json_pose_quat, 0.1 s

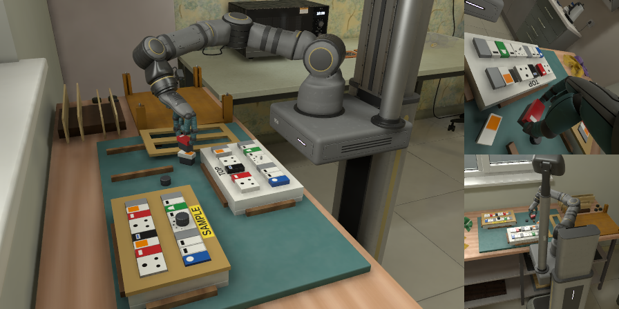R 491 92 915, 1 0 -100, -39 92 0, 25, tips 14 13 105, 13 63 105, 6 38 53. Base. Camera 681 949 1321, -30 -83 -46, -94 34 0
{"arm": {"position": [0.491, 0.092, 0.915], "rotation": [0.003, -0.202, 0.979, -0.001], "gripper": 0.025, "thumb": [0.014, 0.013, 0.105], "index": [0.013, 0.063, 0.105], "middle": [0.006, 0.038, 0.053]}, "base": [0.000, 0.000, 0.000]}

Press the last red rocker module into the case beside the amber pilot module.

{"arm": {"position": [0.471, 0.099, 0.915], "rotation": [-0.003, -0.316, 0.949, -0.002], "gripper": 0.010, "thumb": [0.015, 0.029, 0.102], "index": [0.015, 0.047, 0.102], "middle": [0.006, 0.037, 0.053]}}
